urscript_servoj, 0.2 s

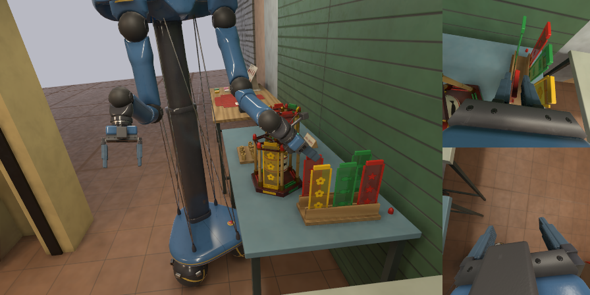R joints 32 -6 129 0 -92 -24, 424 -427 1087, 44 -27 -85, -18 -96 22, 94. L joints -18 32 54 -47 -79 -95, 677 194 1006, 37 64 -67, 87 -49 0, 24. Torso joints 835. Base. Camera 1218 -482 1447, -80 43 -42, 51 86 -9
servoj([0.5505, -0.0995, 2.2504, -0.0004, -1.6019, -0.4246]) # right
rq_move(0) # right
servoj([-0.3090, 0.5666, 0.9443, -0.8281, -1.3767, -1.6643]) # left
rq_move(189) # left
set_torso([0.835])
set_base([0.000, 0.000, 0.0000])

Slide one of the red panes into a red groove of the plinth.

servoj([-0.3082, 0.5675, 0.9409, -0.8278, -1.3742, -1.6638]) # left
rq_move(238) # left
set_base([0.000, 0.000, -0.0001])
